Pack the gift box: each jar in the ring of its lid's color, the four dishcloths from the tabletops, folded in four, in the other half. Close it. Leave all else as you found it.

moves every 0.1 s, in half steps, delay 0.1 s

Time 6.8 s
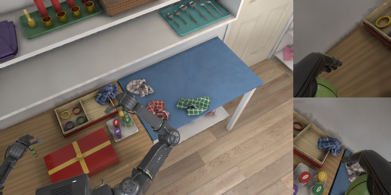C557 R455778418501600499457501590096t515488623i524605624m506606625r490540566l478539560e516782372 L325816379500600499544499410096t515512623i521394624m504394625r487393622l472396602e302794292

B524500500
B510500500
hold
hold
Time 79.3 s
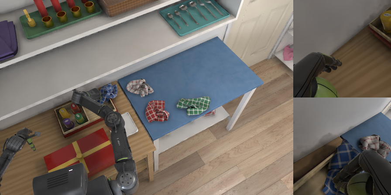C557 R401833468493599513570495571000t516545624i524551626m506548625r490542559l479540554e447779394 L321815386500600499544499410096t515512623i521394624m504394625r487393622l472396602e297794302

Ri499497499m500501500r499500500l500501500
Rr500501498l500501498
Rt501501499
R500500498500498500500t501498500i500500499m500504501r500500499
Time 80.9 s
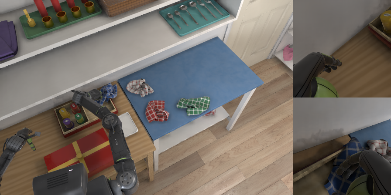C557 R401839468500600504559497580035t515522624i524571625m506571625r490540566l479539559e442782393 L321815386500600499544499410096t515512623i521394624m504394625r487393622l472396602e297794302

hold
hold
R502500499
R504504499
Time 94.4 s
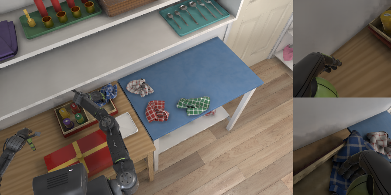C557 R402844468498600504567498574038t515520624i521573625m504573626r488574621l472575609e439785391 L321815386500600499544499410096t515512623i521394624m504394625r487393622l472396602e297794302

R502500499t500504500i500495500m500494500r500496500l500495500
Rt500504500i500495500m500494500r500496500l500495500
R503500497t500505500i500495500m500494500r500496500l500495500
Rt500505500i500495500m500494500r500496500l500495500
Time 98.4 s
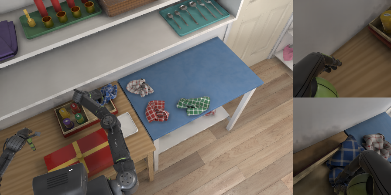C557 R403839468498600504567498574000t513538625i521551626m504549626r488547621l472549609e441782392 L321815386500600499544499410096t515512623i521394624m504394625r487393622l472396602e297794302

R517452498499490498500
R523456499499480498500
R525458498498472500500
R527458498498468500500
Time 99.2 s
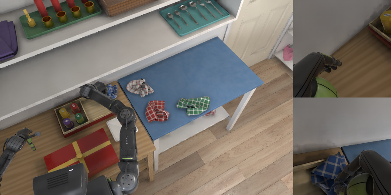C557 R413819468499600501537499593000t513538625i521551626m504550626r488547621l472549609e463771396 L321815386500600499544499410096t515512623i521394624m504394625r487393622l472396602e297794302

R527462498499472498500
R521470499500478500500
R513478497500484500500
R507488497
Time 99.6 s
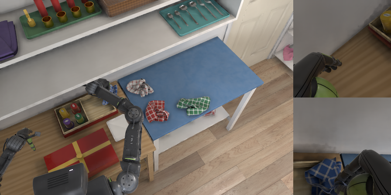C557 R418813468500600501519499598000t513538625i521551626m504550626r488547621l472549609e473768396 L321815386500600499544499410096t515512623i521394624m504394625r487393622l472396602e297794302

hold
R502498499500500502500
hold
R500498498500500500500
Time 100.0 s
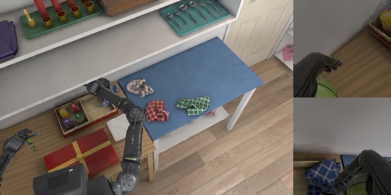C557 R418812468500600500516500599000t513538625i521551626m504550626r488547621l472549609e475767395 L321815386500600499544499410096t515512623i521394624m504394625r487393622l472396602e297794302

R500498498
hold
hold
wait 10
R515492489502498499500
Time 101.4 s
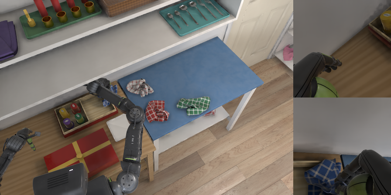C557 R418812468500600500516500599000t513538625i521551626m504550626r488547621l472549609e475767395 L321815386500600499544499410096t515512623i521394624m504394625r487393622l472396602e297794302

R532488479506498499500
R553482467510498500500
R565478458511496498500
R574476454513496499500
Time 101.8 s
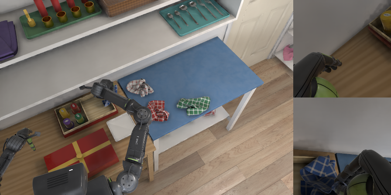C557 R426809463501600506515494599000t513538625i521551626m504550626r488547621l472549609e484767394 L321815386500600499544499410096t515512623i521394624m504394625r487393622l472396602e297794302

R574474454513496499500
R574476454513496499500
R575474452513494497500
R577474452513494497500
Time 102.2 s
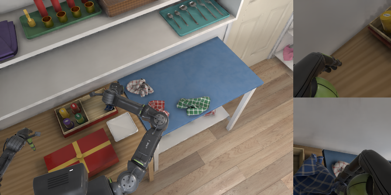C557 R442805454501599516512484598000t513538625i521551626m504550626r488547621l472549609e504767386 L321815386500600499544499410096t515512623i521394624m504394625r487393622l472396602e297794302

R576468454513496499500
R573460459513496499500
R566450464511496496500
R560438471511498498500
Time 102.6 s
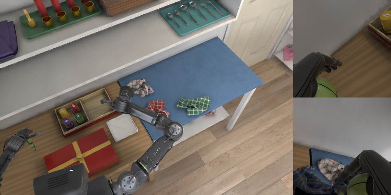C557 R458797446502597526508474596000t513538625i521551626m504550626r488547621l472549609e521770374 L321815386500600499544499410096t515512623i521394624m504394625r487393622l472396602e297794302

R554430478511500498500
R549426483509500498500
R546422486509500498500
R546418486508500500500
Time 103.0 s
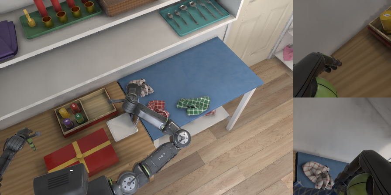C557 R469785442502595532507468594000t513538625i521551626m504550626r488547621l472549609e529771366 L321815386500600499544499410096t515512623i521394624m504394625r487393622l472396602e297794302

R544420486508500500500
R540426487509502498500
R535430490509502498500
R529442490506500499500
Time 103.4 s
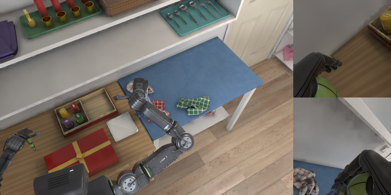C557 R479767440503592539507461592000t513538625i521551626m504550626r488547621l472549609e531771362 L321815386500600499544499410096t515512623i521394624m504394625r487393622l472396602e297794302

R525452491506500499500
R518466492
R513474495
R505486495502500499500
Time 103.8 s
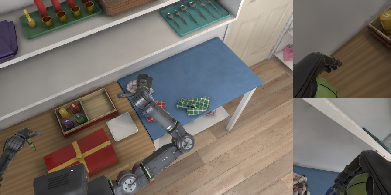C557 R485758439503591542507458591000t513538625i521551626m504550626r488547621l472549609e532770362 L321815386500600499544499410096t515512623i521394624m504394625r487393622l472396602e297794302

hold
hold
R499496498
hold
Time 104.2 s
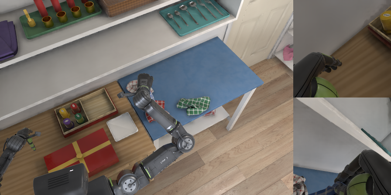C557 R485757439504591542507457590000t513538625i521551626m504550626r488547621l472549609e532770362 L321815386500600499544499410096t515512623i521394624m504394625r487393622l472396602e297794302

hold
hold
hold
hold
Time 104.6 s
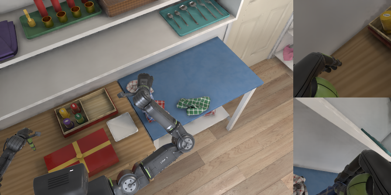C557 R485757439504591542507458590000t513538625i521551626m504550626r488547621l472549609e532770362 L321815386500600499544499410096t515512623i521394624m504394625r487393622l472396602e297794302

hold
hold
hold
hold
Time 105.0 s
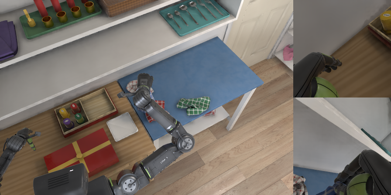C557 R485757439504591542507457590000t513538625i521551626m504550626r488547621l472549609e532770362 L321815386500600499544499410096t515512623i521394624m504394625r487393622l472396602e297794302

hold
hold
hold
hold
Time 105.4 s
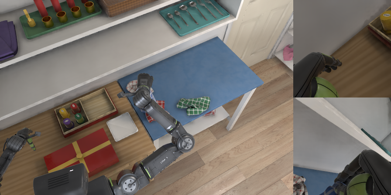C557 R485757439504591542507457590000t513538625i521551626m504550626r488547621l472549609e532770362 L321815386500600499544499410096t515512623i521394624m504394625r487393622l472396602e297794302

hold
hold
hold
hold
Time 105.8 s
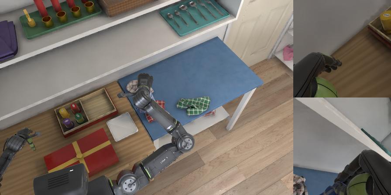C557 R485757439504591542507458590000t513538625i521551626m504550626r488547621l472549609e532770362 L321815386500600499544499410096t515512623i521394624m504394625r487393622l472396602e297794302

hold
hold
hold
hold
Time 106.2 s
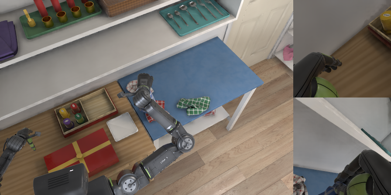C557 R485757439504591542507458590000t513538625i521551626m504550626r488547621l472549609e532770362 L321815386500600499544499410096t515512623i521394624m504394625r487393622l472396602e297794302

hold
hold
hold
hold
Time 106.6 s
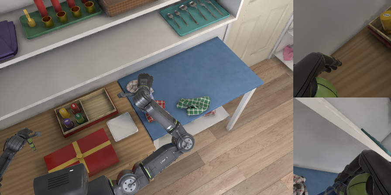C557 R485757439504591542507458590000t513538625i521551626m504550626r488547621l472549609e532770362 L321815386500600499544499410096t515512623i521394624m504394625r487393622l472396602e297794302

hold
hold
hold
hold
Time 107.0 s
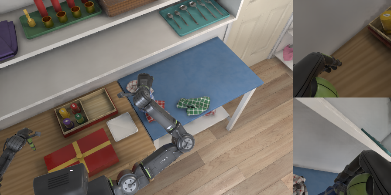C557 R485757439504591542507458590000t513538625i521551626m504550626r488547621l472549609e532770362 L321815386500600499544499410096t515512623i521394624m504394625r487393622l472396602e297794302

hold
hold
hold
hold
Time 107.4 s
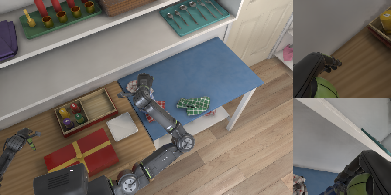C557 R485757439504591542507458590000t513538625i521551626m504550626r488547621l472549609e532770362 L321815386500600499544499410096t515512623i521394624m504394625r487393622l472396602e297794302

hold
hold
hold
hold
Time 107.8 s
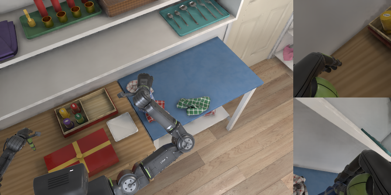C557 R485757439504591542507458590000t513538625i521551626m504550626r488547621l472549609e532770362 L321815386500600499544499410096t515512623i521394624m504394625r487393622l472396602e297794302

hold
hold
hold
hold
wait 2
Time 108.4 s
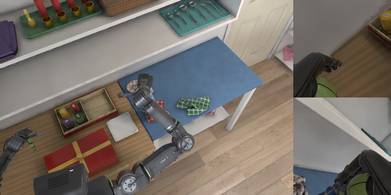C557 R485757439504591542507458590000t513538625i521551626m504550626r488547621l472549609e532770362 L321815386500600499544499410096t515512623i521394624m504394625r487393622l472396602e297794302

hold
hold
hold
hold
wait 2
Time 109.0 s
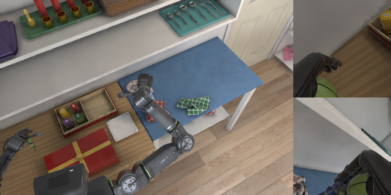C557 R485757439504591542507458590000t513538625i521551626m504550626r488547621l472549609e532770362 L321815386500600499544499410096t515512623i521394624m504394625r487393622l472396602e297794302

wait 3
R499494496e503494495 L499494498
R499480496e503480497 L499480498e500482500
R499460498e500464498 L499464498e500466500
R499450498e498456501 L500450498e500456502
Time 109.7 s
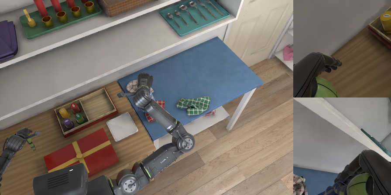C557 R485755439504590542507457590000t513538625i521551626m504550626r488547621l472549609e532768361 L321813386500600499544499410096t515512623i521394624m504394625r487393622l472396602e297792302

R499448498e497458503 L499450498e501458504
R499456498e498462501 L499456498e501462502
R499460496e500464500 L501462496e500464500
R499470496e503470497 L501472496e500468498
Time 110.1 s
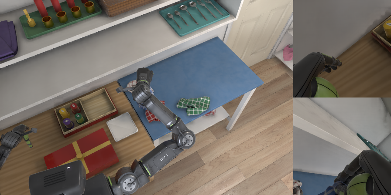C557 R485745439504591542507457590000t513538625i521551626m504550626r488547621l472549609e531759362 L321803386500600499544499410096t515512623i521394624m504394625r487393622l472396602e297783303

Re505480495 Le501480496
hold
hold
hold
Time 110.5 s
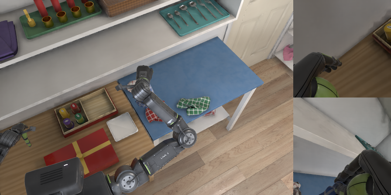C557 R485742439504591542507458590000t513538625i521551626m504550626r488547621l472549609e532754361 L321800386500600499544499410096t515512623i521394624m504394625r487393622l472396602e297779302

hold
R499494496 L499496498
B499497500
B496489500
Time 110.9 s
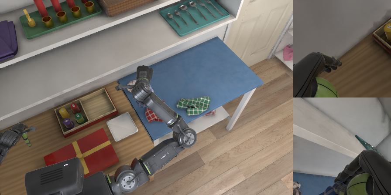C557 R485742439504591542507458590000t513538625i521551626m504550626r488547621l472549609e532754361 L321800386500600499544499410096t515512623i521394624m504394625r487393622l472396602e297779302

B491477500
B487465500
B484455500
B481448500
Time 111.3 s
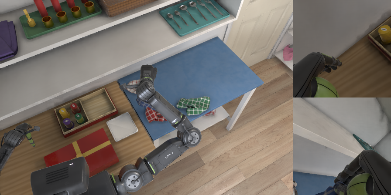C557 R492741439504590542507457590000t513538625i521551626m504550626r488547621l472549609e541754362 L329801387500600499544499410096t515512623i521394624m504394625r487393622l472396602e306779303

B479445500
B480445500
B481447501
B483453501
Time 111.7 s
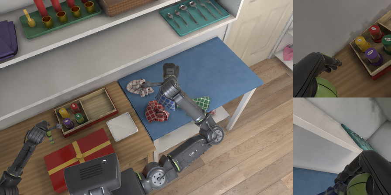C557 R519742442504591542507457590000t513538625i521551626m504550626r488547621l472549609e566754364 L356800389499600499544499410096t515512623i521394624m504394625r487393622l472396602e331779305

B486463500
R491494496500500500500 B490472499
B494484500
B498494500
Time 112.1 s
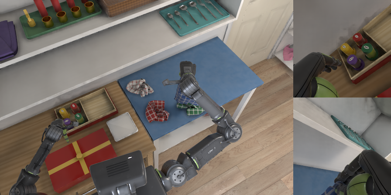C557 R537742444503591542507458590000t513538625i521551626m504550626r488547621l472549609e583754367 L374800391499600499544500410096t515512623i521394624m504394625r487393622l472396602e349779307

B500496500
B500491500
B500484500
B500478500
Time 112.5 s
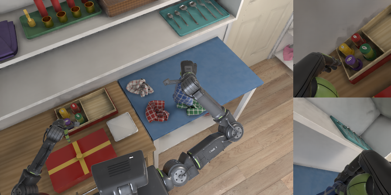C557 R537741444504590542506457590000t513538625i521551626m504550626r488547621l472549609e586754368 L374801392500600499544499410096t515512623i521394624m504394625r487393622l472396602e352779308

B500472500
R506500499 B500467500
B500462501
B500458501
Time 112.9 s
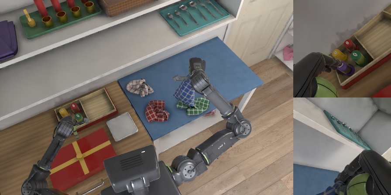C557 R550742449503591542507458590000t513538625i521551626m504550626r488547621l472549609e597754372 L386800397500600499544499410096t515512623i521394624m504394625r487393622l472396602e362779313

B500454500
B500450500
B500447500
B500444501
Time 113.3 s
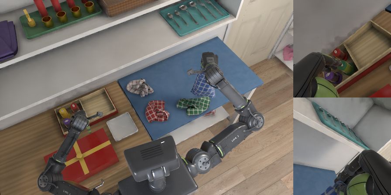C557 R567742458503591542507458590000t513538625i521551626m504549626r488547621l472549609e614754381 L404800405500600499544499410096t515512623i521394624m504394625r487393622l472396602e380779321

B500441501
B500439500
B500437500
B500436500
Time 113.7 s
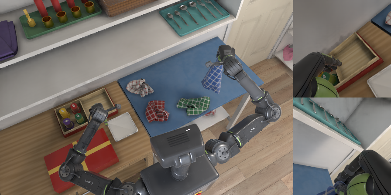C557 R590742469503591542507458590000t513538625i521551626m504549626r488547621l472549609e637754392 L426800416500600499544499410096t515512623i521394624m504394625r487393622l472396602e402779332

B500435501
B500435500
B500435500
B500436500
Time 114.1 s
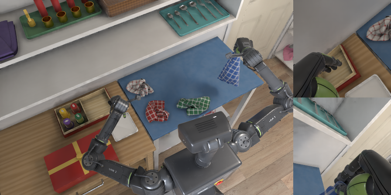C557 R611742480503591542507458590000t513538625i521551626m504549626r488547621l472549609e662754405 L448800427500600499544499410096t515512623i521394624m504394625r487393622l472396602e427779344

B500438501
B500440501
B500443501
B500446500
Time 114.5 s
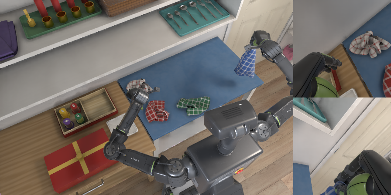C557 R639742494503591542507458590000t513538625i521551626m504549626r488547621l472549609e686754417 L476800440499600499545499410096t515512623i521394624m504394625r487393622l472396602e451779356

B500449500
B500452500
B500457500
B500462500
